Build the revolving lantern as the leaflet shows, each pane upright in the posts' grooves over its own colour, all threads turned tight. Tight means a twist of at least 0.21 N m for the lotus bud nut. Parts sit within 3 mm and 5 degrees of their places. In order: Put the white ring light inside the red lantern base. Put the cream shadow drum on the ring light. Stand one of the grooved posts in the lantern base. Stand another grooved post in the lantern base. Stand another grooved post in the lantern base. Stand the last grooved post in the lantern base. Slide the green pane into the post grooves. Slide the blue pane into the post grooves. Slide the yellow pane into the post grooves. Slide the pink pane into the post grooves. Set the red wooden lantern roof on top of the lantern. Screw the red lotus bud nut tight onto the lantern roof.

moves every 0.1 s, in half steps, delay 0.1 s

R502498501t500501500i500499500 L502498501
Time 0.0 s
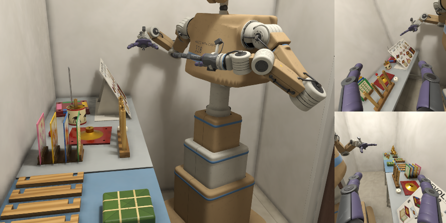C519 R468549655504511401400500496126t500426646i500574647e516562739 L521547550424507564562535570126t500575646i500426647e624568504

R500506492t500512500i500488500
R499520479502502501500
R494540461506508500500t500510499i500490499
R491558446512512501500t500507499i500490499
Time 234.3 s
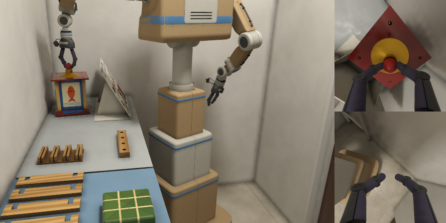C519 R570637699477591534564488576021t500481646i500519647e605535636 L367575656498600501412498548023t500520646i500480646e392478613

L505496496499606502500
L505496496499606502500e500500500
L504496498496606502500e501506505
L504496498497606501500
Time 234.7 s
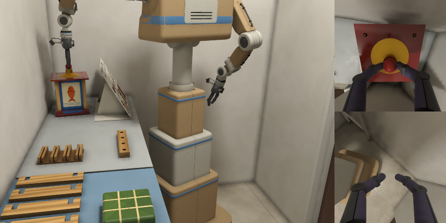C519 R570637699477591534564488576021t500481646i500519647e605535636 L368575656498600501472498596023t500520646i500480646e392478613

L505496496499606502500e499502497
L504496498499608502500e498504499
L504496498499606502500
L504496498497600501500
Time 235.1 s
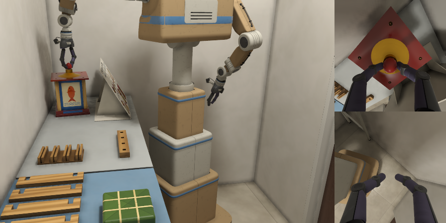C519 R570637699477591534564488576021t500481646i500519647e605536636 L368575656498600501547500588023t500520646i500480646e392478613

L504496498499566502500
hold
L504496498500504500500
hold
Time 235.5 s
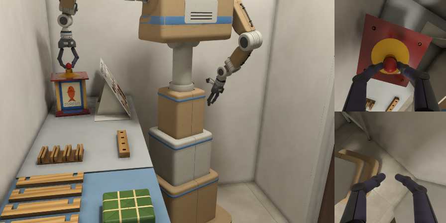C519 R570637699477591534564488576021t500481646i500519647e605536636 L368575656498600501577501563023t500520646i500480646e392476614

hold
Lt500483493i500522491
L504496498500490500500t500494498i500508498
L504496498500454500500t500501500i500499500
L504496498500414500500t500503500i500497500
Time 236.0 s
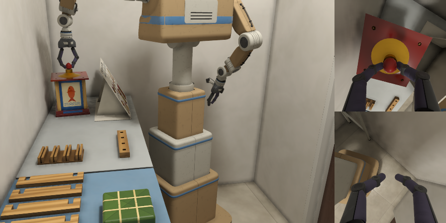C519 R570637699477591534564488576021t500481646i500519647e605536636 L368575656498600501576500565024t500520646i500479646e392476614

L504498498503396499500t500505500i500496500
L501498498503392499500t500506500i500495500
L501498498501394498500i500496500
L502496501501392498500t500502500i500498500
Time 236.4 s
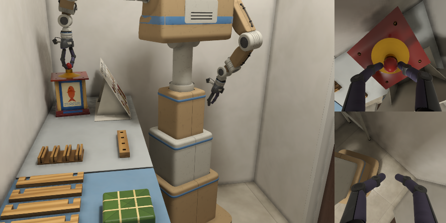C519 R570637699477591534564488576021t500481646i500519647e605536636 L368575656498600501518499598034t500526646i500475646e392480612

L503496499503392499500
L503496499503394499500
L503496499501394498500
L503498499501394498500
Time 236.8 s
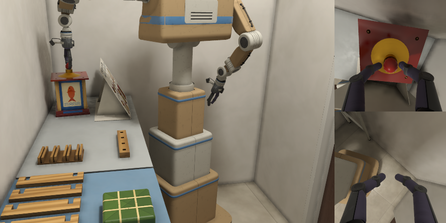C519 R570637699477591534564488576021t500481646i500519647e605536636 L368575656498600502443498582038t500528646i500473646e391483611

L504498500500394500500e501506505
L504496498501392498500e501498503
L503496499503392499500
L503496499503392499500e500500500
